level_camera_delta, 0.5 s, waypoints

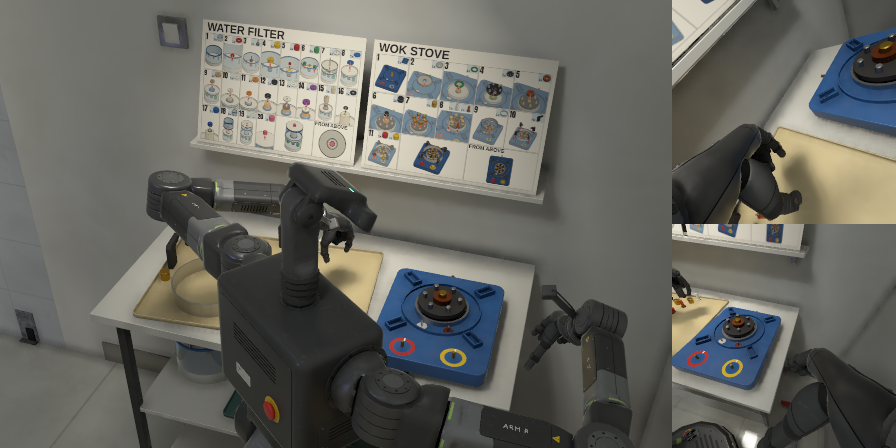R 410 1109 1199, -49 86 9, 36 11 92, 96, tips 15 -12 123, 21 106 124, 4 106 125, -13 107 122, -28 104 102. L 7 1183 1631, 0 100 1, -75 0 -66, 33, tips 15 -14 124, 15 -80 125, 6 -43 74, -10 -40 66, -22 -39 59. Base. Camera 1309, 0 56 83, 100 0 0

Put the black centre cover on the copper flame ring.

R500500500 L318516593500458500501t500500500i500500500m500500500r500500499l500500500 B500500500
